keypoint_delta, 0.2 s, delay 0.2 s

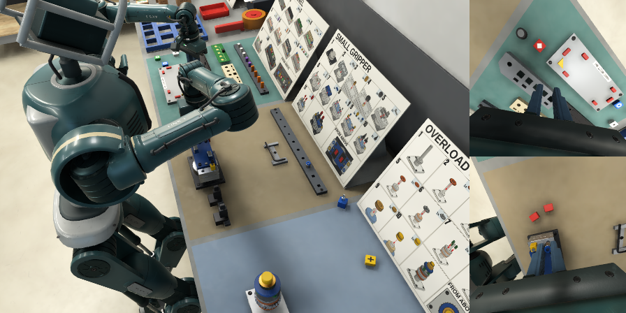R -159 838 990, 0 100 0, 96 0 27, 13. L -203 828 1329, 0 100 0, -72 0 69, 20. Base. Camera 938, -5 69 72, 100 7 0

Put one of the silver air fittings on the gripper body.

R501514501512499503487499496 B500500500
